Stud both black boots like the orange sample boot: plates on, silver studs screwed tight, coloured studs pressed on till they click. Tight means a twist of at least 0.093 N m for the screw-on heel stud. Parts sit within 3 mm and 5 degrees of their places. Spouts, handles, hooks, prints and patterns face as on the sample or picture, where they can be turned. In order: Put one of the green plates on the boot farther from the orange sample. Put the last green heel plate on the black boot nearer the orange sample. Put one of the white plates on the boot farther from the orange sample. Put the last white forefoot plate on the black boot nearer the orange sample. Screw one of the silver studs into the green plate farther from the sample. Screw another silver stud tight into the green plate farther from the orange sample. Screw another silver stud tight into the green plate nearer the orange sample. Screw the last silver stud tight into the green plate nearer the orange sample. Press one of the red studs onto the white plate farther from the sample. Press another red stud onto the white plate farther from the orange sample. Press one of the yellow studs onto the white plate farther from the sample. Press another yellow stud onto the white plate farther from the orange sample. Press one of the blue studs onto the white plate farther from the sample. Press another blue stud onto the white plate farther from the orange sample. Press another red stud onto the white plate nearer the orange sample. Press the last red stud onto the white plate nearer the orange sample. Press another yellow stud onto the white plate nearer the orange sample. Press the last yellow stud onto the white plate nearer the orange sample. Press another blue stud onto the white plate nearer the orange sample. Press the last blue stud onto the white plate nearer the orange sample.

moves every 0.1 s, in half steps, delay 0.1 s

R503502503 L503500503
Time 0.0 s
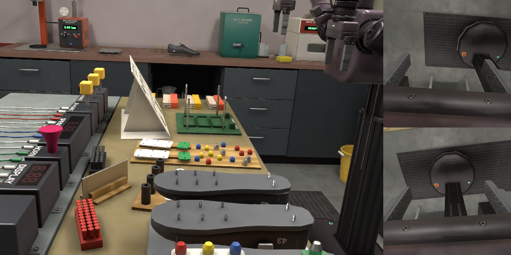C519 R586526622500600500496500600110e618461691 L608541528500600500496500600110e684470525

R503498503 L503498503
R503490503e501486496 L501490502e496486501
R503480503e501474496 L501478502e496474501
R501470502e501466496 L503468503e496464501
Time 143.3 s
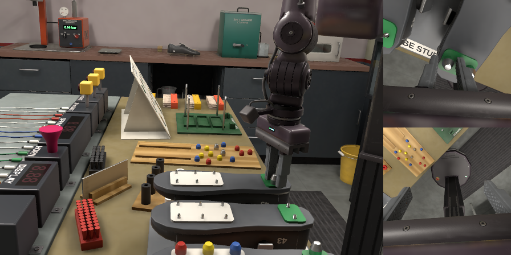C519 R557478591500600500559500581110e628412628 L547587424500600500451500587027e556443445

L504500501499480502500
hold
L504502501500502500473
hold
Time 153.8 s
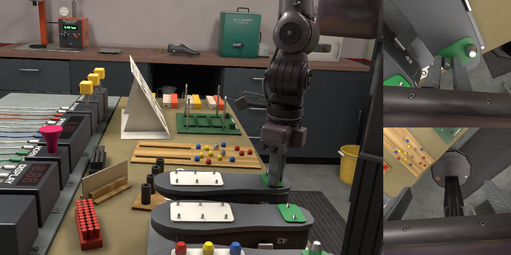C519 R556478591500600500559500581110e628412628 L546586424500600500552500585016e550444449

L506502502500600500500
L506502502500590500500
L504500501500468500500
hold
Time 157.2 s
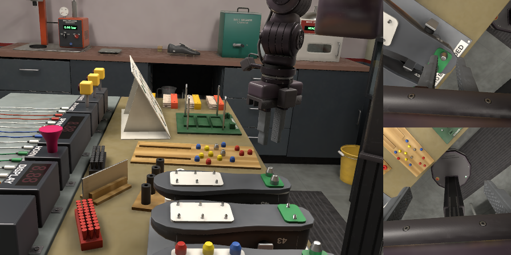C519 R557478591500600500559500581110e628412628 L544570441500600500584500554027e552427461

L491528603500480500500
L491532603502480501500
L492534601500480500500
L492536601500478500500
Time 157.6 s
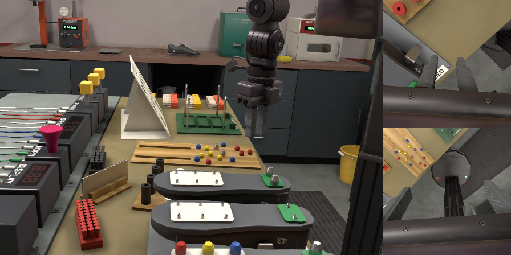C519 R556478591500600500559500581110e628412628 L540576464500600500575500567027e550430459

L492540601500478500500
L492542601500478500500
L491544599500478500500
L489544596500480500500
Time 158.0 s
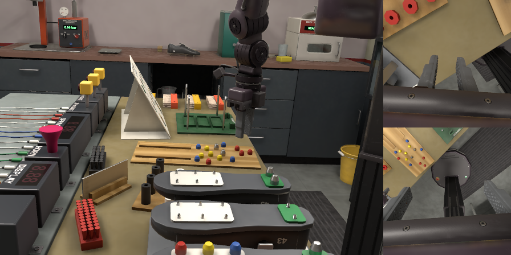C519 R557478591500600500559500581110e628412628 L538584487500600500562500578027e544448452

L491544597499480502500
L491546597499478502500
L493550597500478500500
L495552598500480500500
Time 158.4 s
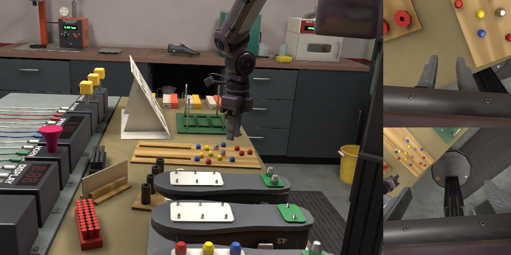C519 R556478591500600500559500581110e628412628 L534594509499600500548500588027e543484447

L496548592500480500500
L497546582500480500500
L498542570500480500500
L499534551500480500500
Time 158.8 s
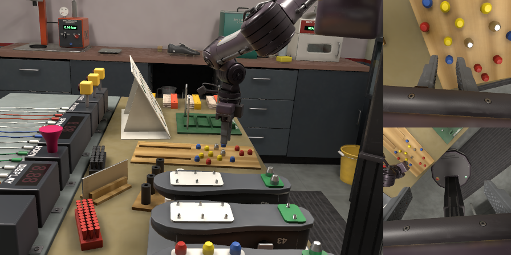C519 R556478591500600500559500581110e628412628 L531605529500600500533500594027e545514459

L500526533500482500500
L501520519500486500500
L504512507501492502500
L504506501
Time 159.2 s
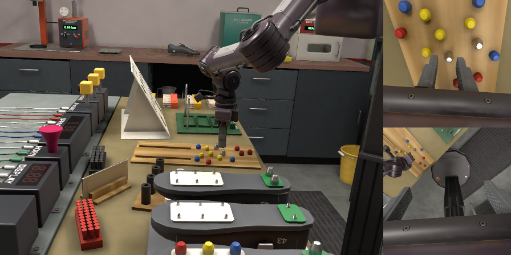C519 R556478591500600500559500581110e628412628 L530611537500600500520500598027e546523467

L504502501500500500500
hold
hold
L506510500
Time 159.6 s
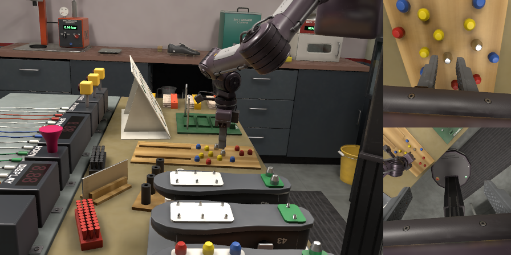C519 R557477591500600500559500581110e628412628 L530612538500600500519500598027e546523467

L510520501
L510528501500502500500
L506530500
L504524499
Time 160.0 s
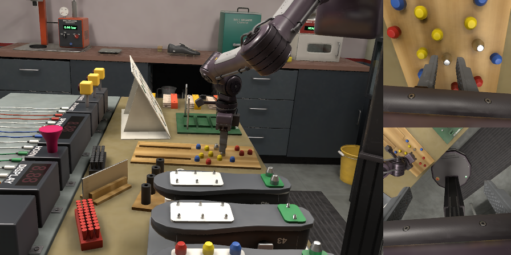C519 R556478591500600500559500581110e628412628 L531616538500600500520500598027e547524467

L504516501
L502508501
hold
hold
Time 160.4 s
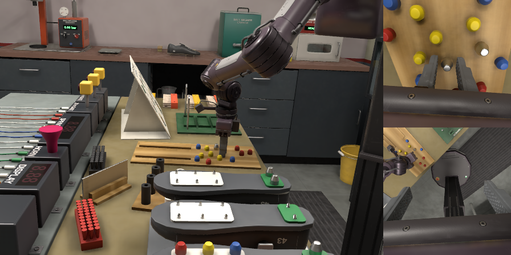C519 R556478591500600500559500581110e628412628 L532620538500600500520500598027e548525467

L504500501500500500473
hold
hold
hold
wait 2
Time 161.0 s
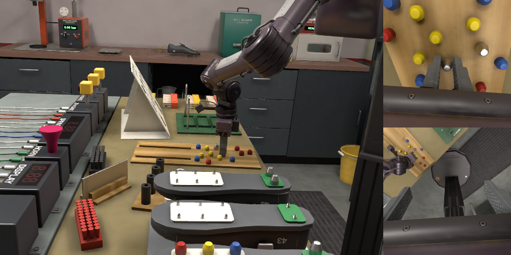C519 R557478591500600500559500581110e628412628 L532620538500600500520500598017e548525467

hold
hold
L503488497499498502500
L504476491499496502500
L506466479500492500500
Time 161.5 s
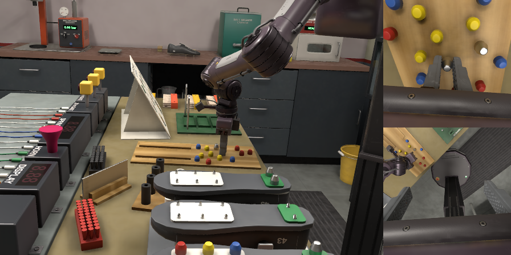C519 R556478591500600500559500581110e628412628 L532618537500600500519500598017e548525467

L507456465500490500500
L508450446500490500500
L510448432498490499500
L511450420498490499500
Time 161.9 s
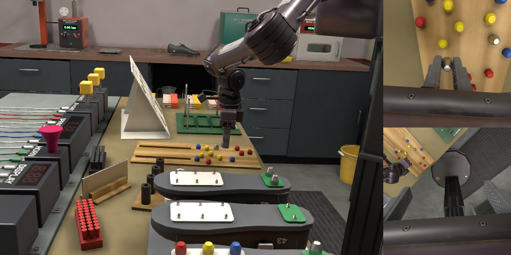C519 R556478591500600500559500581110e628412628 L533607528500600500511500599017e548517459

L513452412500490500500
L513456410500490500500
L511458410500490500500
L512462408500490500500e466324512
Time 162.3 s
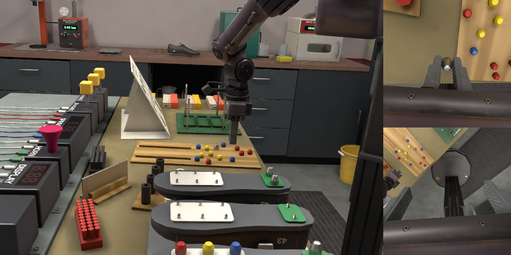C519 R557477591500600500559500581110e628412628 L535597508500600500503500600017e545491446

L512466406500490500500e474340535
L511468404499490502500e492366537
L511468402499490502500e505394536
L510470399502490501500e510418532
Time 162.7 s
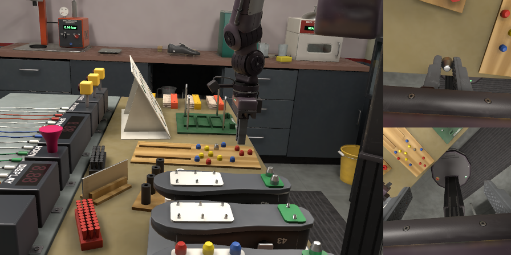C519 R556478591500600500559500581110e628412628 L538589487500600499495501600017e540455452

L512476400502490501500e510442525
L514480400500490500500
L514482400500490500500
L514482400499490502500
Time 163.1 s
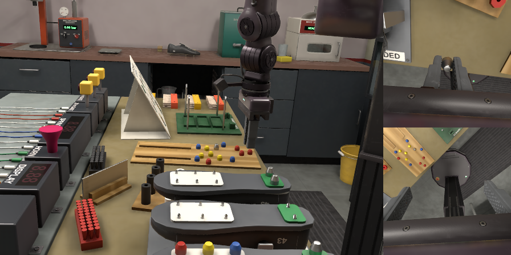C519 R557477591500600500559500581110e628412628 L540583465500600500487500599017e542439459

L516484399499490502500
L516488399500490500500
L516490401498490499500
L516494399498490499500
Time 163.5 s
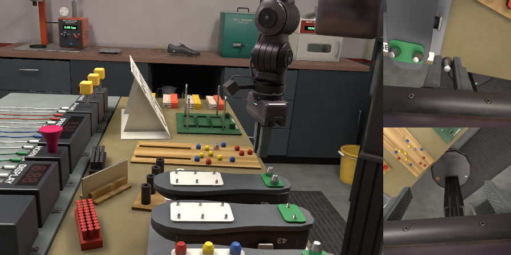C519 R557478591500600500559500581110e628412628 L542580442500600500480500598017e544435459

L514496398500490500500e494528484
L514500398500490500500
L515504403500490500500
L513506412499490502500
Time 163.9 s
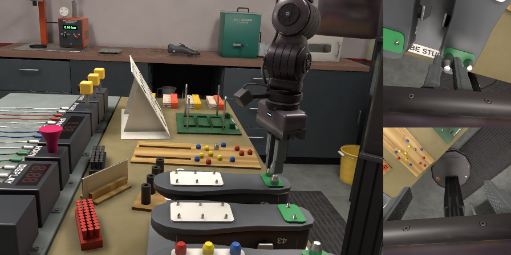C519 R556478591500600500559500581110e628412628 L545579420500600500472500596017e544440456

L515510421498490501500
L512514437498492499500
L508516454500492500500
L507516473500492500500
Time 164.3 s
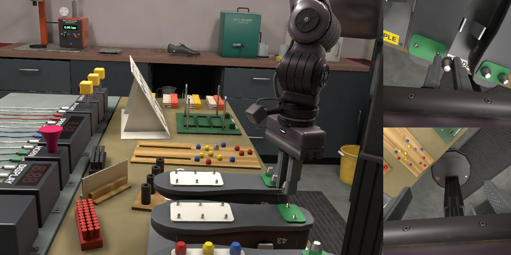C519 R557477591500600500559500581110e628412628 L547581403500600500465500594017e546448450

L505514487500494500500
hold
hold
hold
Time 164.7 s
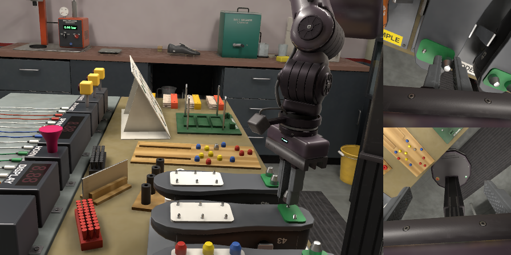C519 R556478591500600500559500581110e628412628 L547584401500600500462500592017e546453448

hold
hold
L505502497
hold
hold
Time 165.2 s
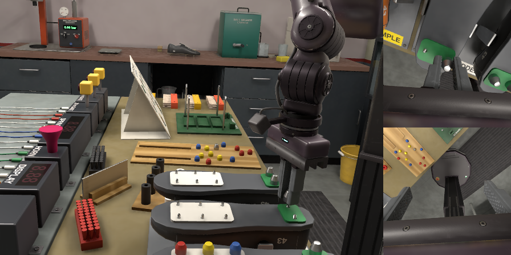C519 R557478591500600500559500581110e628412628 L547584400500600500462500592017e546453448

hold
L506504502
L506508502
L506510502
L504510499
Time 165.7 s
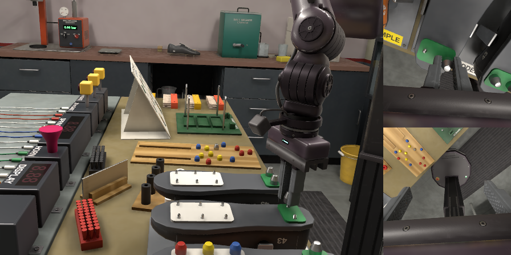C519 R557478591500600500559500581110e628412628 L547584400500600500462500592017e546453447

L504510499
L504510501
hold
hold
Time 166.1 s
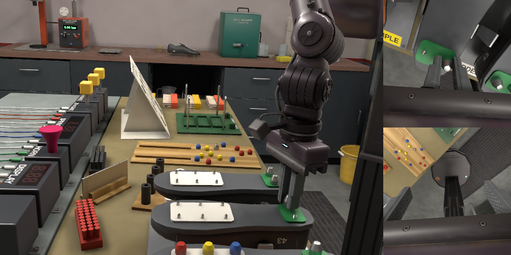C519 R557477591500600500559500581110e628412628 L547586400500600500462500592017e546455447

hold
L504508501499548502500
L504508501499594502500
L504508501498608499500
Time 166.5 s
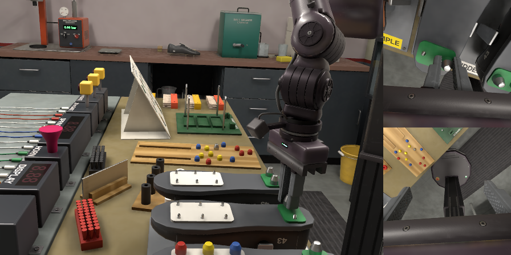C519 R557478591500600500559500581110e628412628 L547586401500600500476500597017e545455447

L504508501498610499500
L506508502500610500500
L506508502500610500500
L506508502500610500500
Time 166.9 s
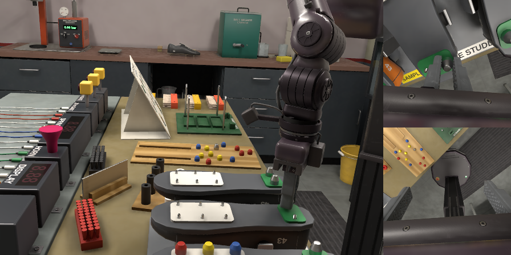C519 R557478591500600500559500581110e628412628 L547586401500600500555500583017e543457449

L506508502500610500500
L506508500500608500500
L506508500500610500500
L504508499500610500500
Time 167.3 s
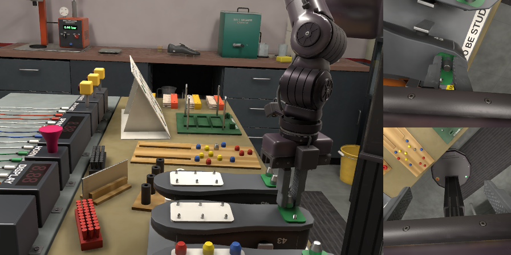C519 R557478591500600500559500581110e628412628 L548586401500600500599500516017e541459450

L504508499500610500500
L504508499500610500500
L504508499500610500500
L504508499499610502500e490516506
